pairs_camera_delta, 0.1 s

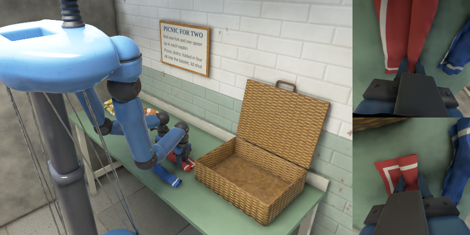R 34 254 1511, 3 88 47, -75 33 -58, 34. L -67 202 1614, 3 88 47, -75 33 -57, 21. Base. Camera 1772, -3 -88 -47

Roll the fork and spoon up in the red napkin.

R: position x=+0 y=+0 z=+0 rotation rx=+0.0 ry=+0.0 rz=+0.1 grip=+16 | L: position x=+0 y=+0 z=+0 rotation rx=+0.0 ry=-0.1 rz=-0.1 grip=+17 | base forward=+0 left=+0 turn_left=+0.0
